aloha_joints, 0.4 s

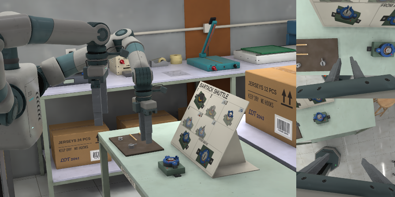R joints -13 131 30 118 -49 81 -139, 440 -350 289, 0 0 -100, 0 -100 0, 128. L joints 111 19 -112 105 -75 71 109, 557 42 76, 1 0 -100, 48 -87 0, 35. Torso joints 635. Base. Camera 656 -1824 694, -4 97 -23, 100 3 -5
[1.938, 0.339, -1.959, 1.840, -1.302, 1.238, 1.895, 0.27, -0.234, 2.291, 0.529, 2.062, -0.858, 1.414, -2.427, 1.00, 0.635, 0.000, 0.000, 0.000]

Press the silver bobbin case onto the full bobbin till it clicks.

[1.949, 0.474, -2.003, 2.015, -1.363, 1.211, 1.989, 0.27, -0.235, 2.290, 0.528, 2.061, -0.859, 1.415, -2.428, 1.00, 0.635, 0.000, 0.000, 0.000]
